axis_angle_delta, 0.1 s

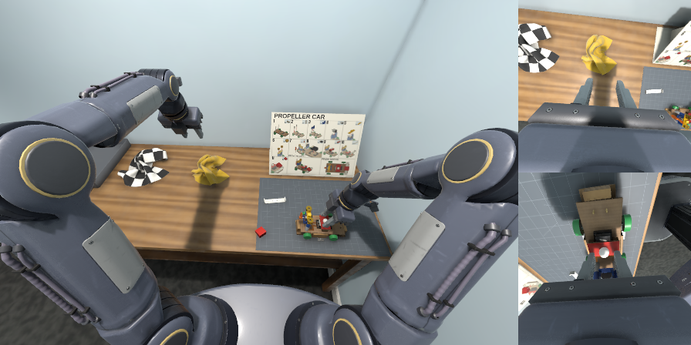R 406 -227 82, 1 29 -96, -100 2 0, 35. L 569 254 331, 41 0 -91, 0 -100 0, 43. Base. Camera 51 4 728, 66 3 -75, 5 -100 0

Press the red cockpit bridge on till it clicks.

right position: 0.0 0.0 -0.3; rotation: -0.02 -0.98 0.19 0.1
left position: 0.0 0.0 0.0
